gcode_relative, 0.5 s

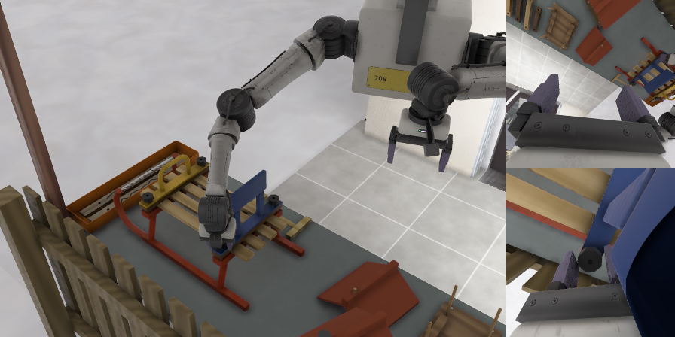R 579 -414 206, -27 -5 -96, -19 98 0, 44. L 599 63 625, 0 0 -100, 0 -100 0, 94. Base. Camera 1547 22 1298, -75 -26 -62, -31 95 -2

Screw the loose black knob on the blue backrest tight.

T1 G91 G1 X-0.2 Y2.0 Z0.4 A-0.1 B0.0 C28.9 S23.3
